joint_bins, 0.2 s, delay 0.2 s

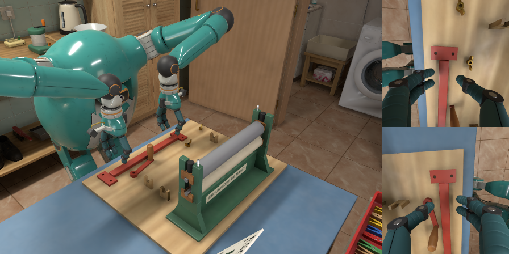R joints 133 74 -102 136 -78 70 83, 360 -157 77, 2 0 -100, -100 -1 -2, 42, tips 0 -30 146, 12 29 147, -12 29 147. L joints 132 57 -97 130 -79 70 96, 363 79 72, 4 1 -100, 100 0 4, 41, tips 0 30 146, 12 -29 146, -12 -29 146. Torso joints 408. Base. Camera 1036 -600 671, -55 65 -53, 75 66 3

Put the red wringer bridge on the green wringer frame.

126 127 127 127 126 127 128 84 128 128 128 128 128 128 128 128 128 126 126 127 128 126 127 130 84 128 128 128 128 128 128 128 128 128 128 128 128 128
